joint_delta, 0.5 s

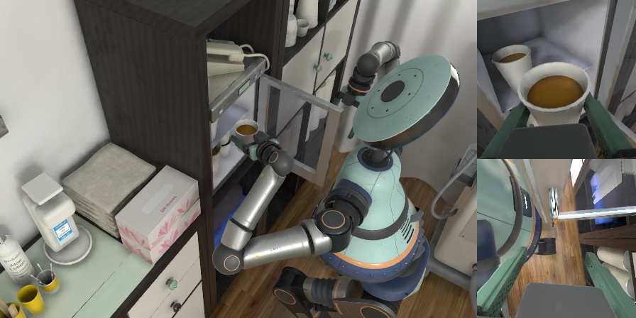R joints 129 55 -65 132 -37 93 -164, 198 -131 193, 8 30 -95, 97 -23 1, 80. L joints 82 51 -33 138 72 -85 48, 408 121 248, 79 -48 -39, -52 -85 -1, 64. Torso joints 130. Camera -102 974 1230, 36 -57 -74, -84 -54 2

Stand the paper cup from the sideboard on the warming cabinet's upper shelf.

R500499500500500500501500 L540364378419348471544498
